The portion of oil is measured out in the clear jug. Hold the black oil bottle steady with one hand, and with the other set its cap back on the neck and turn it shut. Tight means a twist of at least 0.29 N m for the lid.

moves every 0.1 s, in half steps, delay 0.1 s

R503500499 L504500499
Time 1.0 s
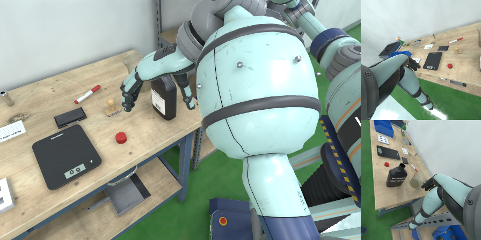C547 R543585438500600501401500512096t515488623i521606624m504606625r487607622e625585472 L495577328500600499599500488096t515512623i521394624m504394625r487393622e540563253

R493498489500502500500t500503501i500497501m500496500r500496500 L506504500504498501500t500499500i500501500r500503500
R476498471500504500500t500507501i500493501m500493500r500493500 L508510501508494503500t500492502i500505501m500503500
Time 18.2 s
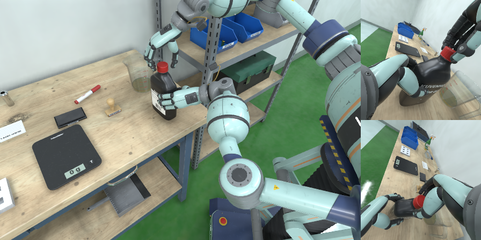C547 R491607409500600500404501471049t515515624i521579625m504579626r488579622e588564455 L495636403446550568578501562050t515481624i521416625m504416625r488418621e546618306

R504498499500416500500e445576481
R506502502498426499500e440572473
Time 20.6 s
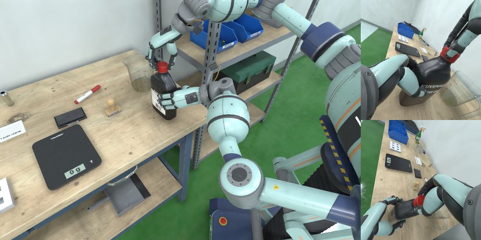C547 R490607408500600500400500503029t516526624i521568625m503571626r488564622e586570455 L495636403446550568578501562050t516481624i521416625m504416625r487418622e546617306

R500496500502600501500t501528490i499484495m501487496
R499496502501606503500t500523493i499487496m501489496
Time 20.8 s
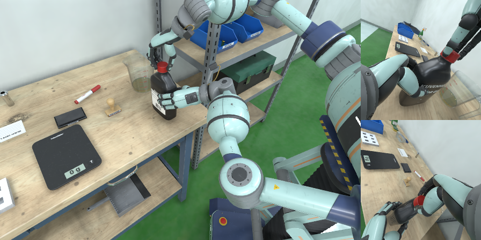C547 R490607408501600500406500535030t516525624i521568625m503571626r488564622e583566451 L495636404446550568578501562050t515481624i521416625m505416625r487418622e546617306

R497496501499608502500t499521494i499488497m501489497e424482415
R499496502500600500500
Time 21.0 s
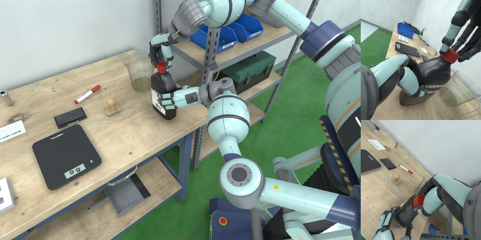C547 R489607409500600500427500568030t515525624i521568625m503571626r488564622e577563445 L495636404446550568578501562050t515481624i521416625m505416625r487418622e546618306

R504496501502578501500t502518495i499491498m501490497
R504496501502558501500t507522494i499491498r500496499
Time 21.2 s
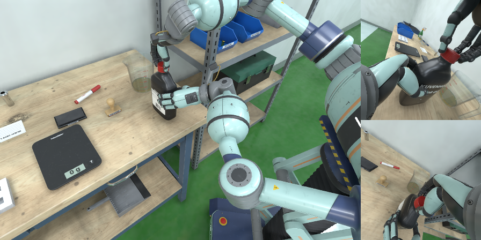C547 R489607409500600500454501589031t509524624i521567625m504572626r487565622e571560438 L495636404446550568578501562050t515481624i521417625m505416625r487418622e546618306

R506496502502546501500t511524493i499490497m500488496r500495498e461496442
R506496500500542500500t513531490i499487496m500486496r500494498e467486442
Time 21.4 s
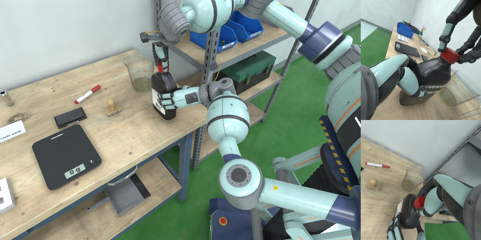C547 R489607409500600500471500596031t507524624i521567625m505572626r487565622e568560433 L495636404446550568579501562050t514481624i521417625m505416626r487418622e546618306

R504496499500532500500t514532489i499486496m499486495r501495498
R504496499500522500500t515533488m499485495e476498458
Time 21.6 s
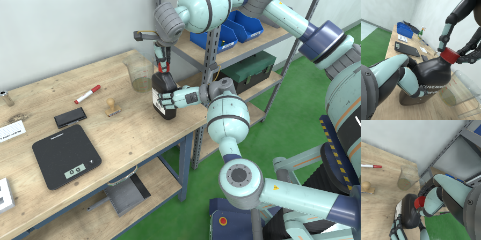C547 R489607409500600500484500599030t508524624i521566625m505572626r487564622e566558430 L495636404446550568579501561050t514481624i521417625m505416626r487418622e545617306

R506498500500498500500e484512484 L503498499500500500500
hold
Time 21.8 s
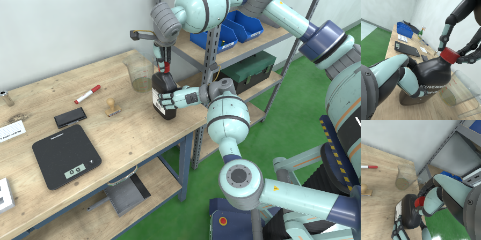C547 R489607409500600500489500599028t512525624i521565625m504572626r487565622e565557427 L495636403447550569579500561050t514481624i521417625m505416626r487418622e545617306

L503498499
Lt507455482
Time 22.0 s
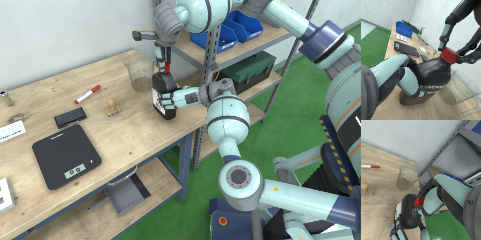C547 R489607409500600500484500599028t514525624i521565625m504572626r487565622e566557429 L495636404447550569580500560050t514481624i521417625m505416626r487417622e545617305

hold
Rt509528490i499489496m500486495
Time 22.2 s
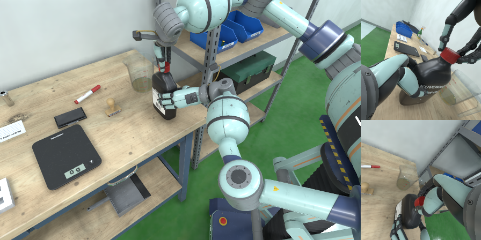C547 R489607409500600500484500599028t514525624i521565625m504572626r487564622e566557429 L495636404447550569580500560050t514481624i521417625m505416626r487418622e545617305

R504498499500508500500t509526492i499490497m500487496
R504498499500516500500t509524493i499491497r500496499e478504465
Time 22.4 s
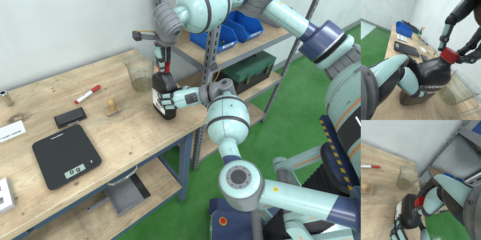C547 R489607409500600500484500599028t514525624i521565625m504572626r487564621e566557429 L495636403447550569580500560050t514481624i521417625m505416626r487418622e545617305

R504498499500516500500m500488496
Rt509523493i499493498
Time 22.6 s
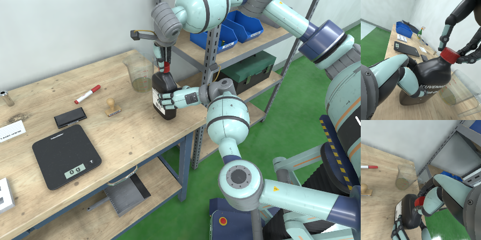C547 R489607409500600500490500599028t514525624i521565625m504572626r487565622e565557428 L495636403447550569580501560050t514481624i521417625m505416626r487418622e545617305

hold
Rt509525492i499492498r501495498
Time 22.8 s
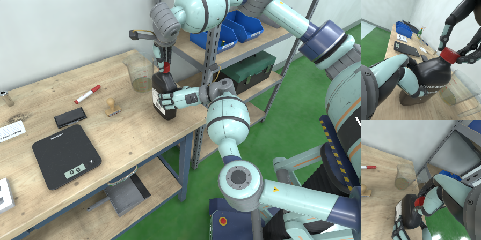C547 R489607409500600500491500600028t514525624i521565625m505572626r487565622e565556427 L495636403447550569580500560050t514481624i521417625m505416626r487418622e545618305

Rt508523493m500489496r501495499 Lt507461486i498523496m500513497r500506499
R505498498500500500500t503510498i499497499m500495499r500498500 Lt503483496i499510499m500506499r500503500
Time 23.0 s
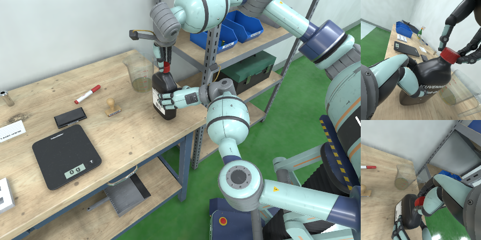C547 R489607409500600500491500600028t515525624i521565625m505572626r487565622e565556427 L495636403447550569580500560050t514481624i521417625m505416626r487418622e545618305

R505498498500496500500t500499500i500501500m499500500r500501500 Lt500501500i501500500m500500501r500499500
R506498500500496500500m500501500 Li501499500m500499500
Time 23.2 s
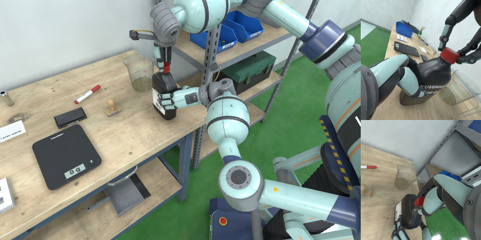C547 R489607409500600500490500599029t514525624i521565625m505572626r487565622e565556427 L495636403447550569580501560051t514482624i521417625m505416626r487417622e545617305

R506498500500494500500t500499500i500501500m500501500r500501500 Lm500499500r500499500
R504498499500494500500i500501500m500501500r500501500 Lt500499500i500499500m500499499r500498500
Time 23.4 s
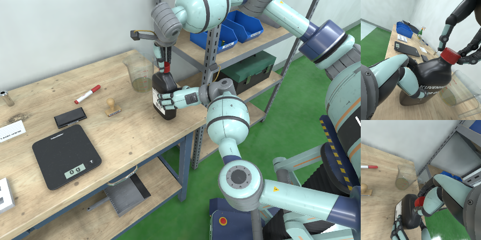C547 R489607409500600500488500599032t514523624i522566625m505573626r487566622e565556428 L495636403447550569579500561055t514485624i522416625m505415626r487417622e545617305

R504498499500494500500t500498500i500502500m500502500r500503500 Lt501500500i500497500m500497500r500497500
R504498499500496500500t500494500i500507500m500505499r500508500 Lt501505500i499493500m500494500r500494500
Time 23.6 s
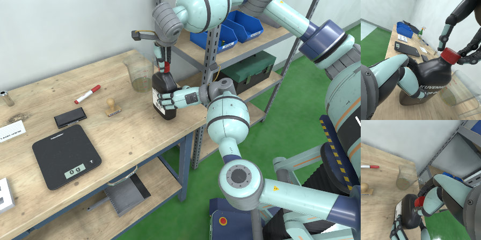C547 R489607409500600500485500599033t514523624i522567625m505574626r487567622e566556428 L495636403447550568579500561055t514485624i522415625m505414626r487416622e545617305

Rt500491500i499512500m499509499r501513500 Lt501512500i499491500m500492500r500492500
R504494499t501490500i499517499m499510499r501513500 L508494494t501515500i499490500m499490500r500490500
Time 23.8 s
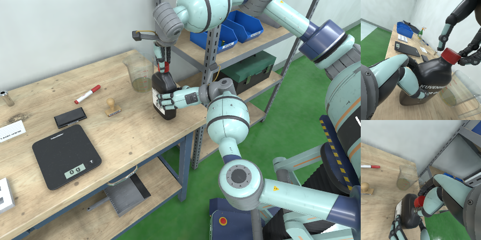C547 R489607409500600500484500599039t514520624i522571625m505577626r487571622e566556428 L495636403447550568579500561062t514487624i521410626m505411626r487412622e545617305

R504486499t501489500i499514500m499510500r501513500 L512490489t500513500i500491500m499489500r500489500
R507474498t501489500i500510500m500509500r500511500 L521482476t500510500i500493500m500489500r500489499
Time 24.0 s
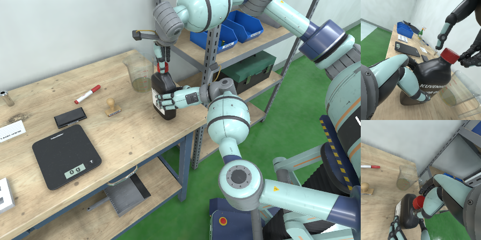C547 R489607409500600500484500599054t515514624i521582625m504584625r487580622e566556428 L496635403446550568579500561078t515497625i521404626m504404626r487406622e545618305

R511460498t500489500i500508501m500510500r500511500e493484477 L531472464t500509500i500492499m500491500r500491499
R522446499t500492500i500506500m500507500r500508499e504466476 L544460447t500509499r500493500
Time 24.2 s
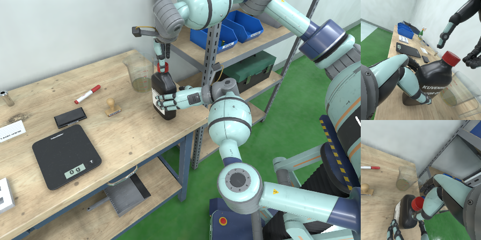C547 R489604409500600500484500599067t515507624i521588625m504590625r487587622e566555428 L498634400447550568579500561090t515503625i521399625m504397626r487399622e544618303

R533434497m500503500e510462482 L551450437t500507498m500498499
R546434497m500499500e517462489 L558446431
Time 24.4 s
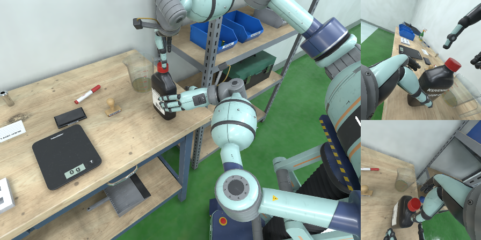C547 R491598409500600500484500599077t515502624i521592625m504595625r488593622e568551428 L502629394447550568579500561096t515509624i521396625m504394626r487394622e543617299

R556442498t500499500m500499500r500501500e523462493 L558444431
R558456499e523466495 L551452439
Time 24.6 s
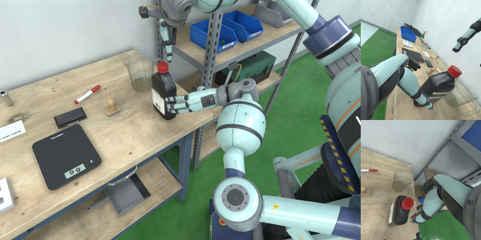C547 R496591409500600500484500599078t515501624i521593625m504594625r488594621e572546428 L508624387447549569579500561096t515511623i521396625m504394625r487393622e541616294

R549470498e519472494 L540460450
R532482498e504484489 L525474471
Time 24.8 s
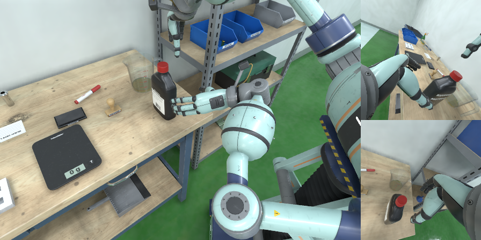C547 R502587408499600500484500599078t515500624i521593625m504594625r488594621e577541429 L513619381447550569579500561096t515512623i521396625m504394625r487393622e539615290

L512488489
hold
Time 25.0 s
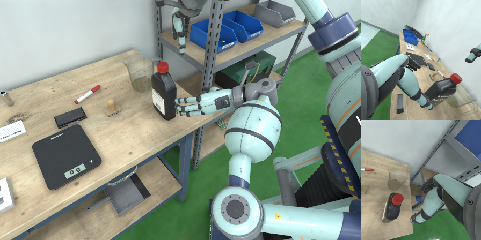C547 R504586408500600500484500599078t515500624i521593625m504594625r488594621e580538430 L515617378447550569579500561096t515512623i521396625m504394625r487393622e539614288

hold
L502500501
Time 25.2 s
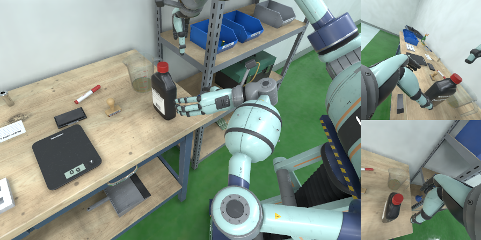C547 R504586408500600500484500599078t515500624i521593625m504594625r488594621e580538430 L514617378447550568579500561096t515512623i521396625m504394625r487393622e539614288

hold
hold
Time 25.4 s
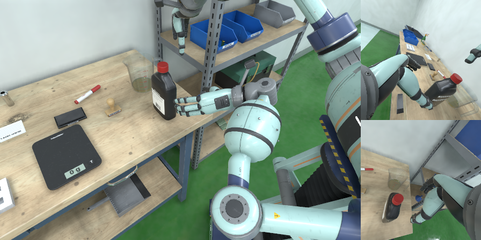C547 R504586408500600500484500599078t515500624i521593625m504594625r488594621e580538430 L514617378447550568579500561096t515512623i521396625m504394625r487393622e539614288

hold
hold
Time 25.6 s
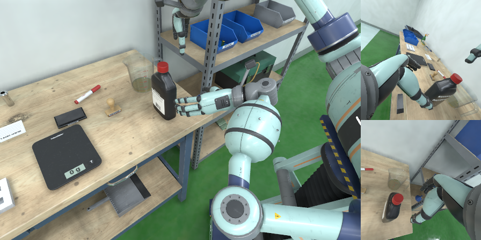C547 R504586408500600500484500599078t515500624i521593625m504594625r488594621e580538430 L515617378447550568579500561096t515512623i521396625m504394625r487393622e539614288

hold
hold
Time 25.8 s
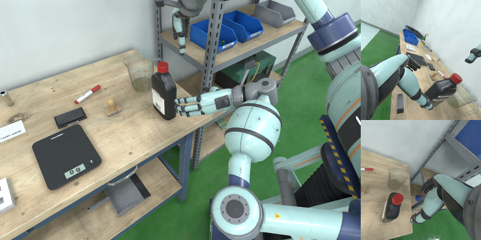C547 R504586408500600500484500599078t515500624i521593625m504594625r488594621e580538430 L514617378447550568579500561096t515512623i521396625m504394625r487393622e539614288

hold
hold
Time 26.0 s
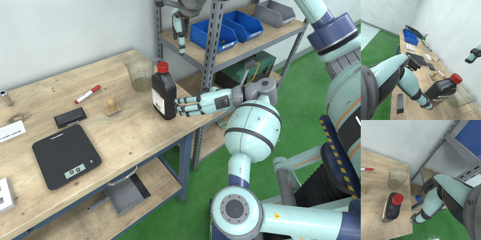C547 R504586408500600500484500599078t515500624i521593625m504594625r488594621e580538430 L514617378447550568579500561096t515512623i521396625m504394625r487393622e539614288

hold
hold
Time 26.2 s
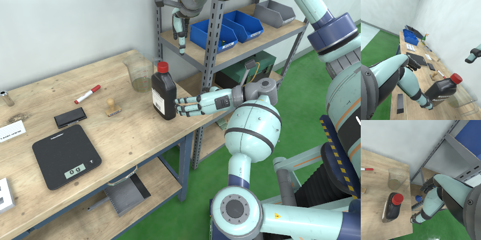C547 R504586408500600500484500599078t515500624i521593625m504594625r488594621e580538430 L514617378447550568579500561096t515512623i521396625m504394625r487393622e539614288

hold
hold
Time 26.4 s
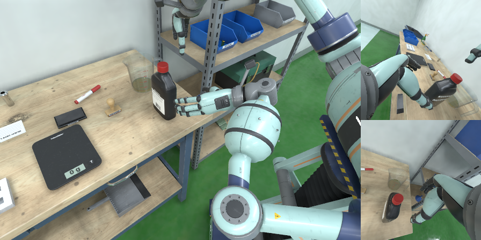C547 R504586408500600500484500599078t515500624i521593625m504594625r488594621e580538430 L514617378447550568579500561096t515512623i521396625m504394625r487393622e539614288

hold
hold
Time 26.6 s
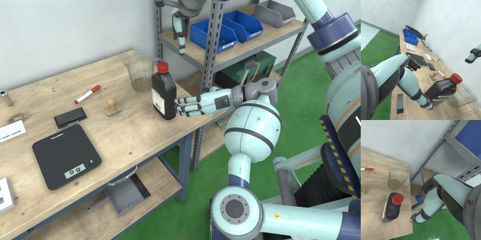C547 R504586408500600500484500599078t515500624i521593625m504594625r488594621e580538430 L514617378447550568579500561096t515512623i521396625m504394625r487393622e539614288

done
